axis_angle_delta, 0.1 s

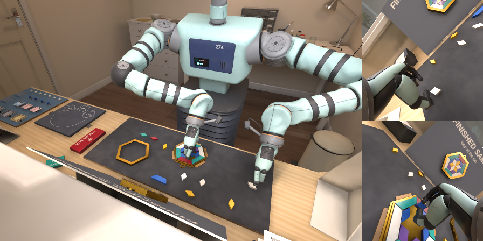R 433 47 30, 3 -1 -100, 100 -1 3, 6, tips 15 25 90, 15 50 92, 6 38 53. L 457 274 54, 4 0 -100, -100 -3 -4, 16, tips 14 -20 91, 14 -59 92, 5 -37 62. Base. Camera 891 210 543, -74 -33 -59, -41 91 1

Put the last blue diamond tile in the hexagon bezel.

right position: 0.0 0.0 -1.0; rotation: 0.88 -0.23 0.41 0.1; gripper: 0.0; thumb: 0.0 0.4 -0.2; index: 0.1 -0.6 -0.3; middle: 0.0 0.0 0.1
left position: 0.0 0.0 0.0; gripper: 1.6; thumb: 0.0 0.0 0.0; index: 0.0 0.0 0.0; middle: 0.0 0.0 0.0
base: 0.0 0.0 0.0
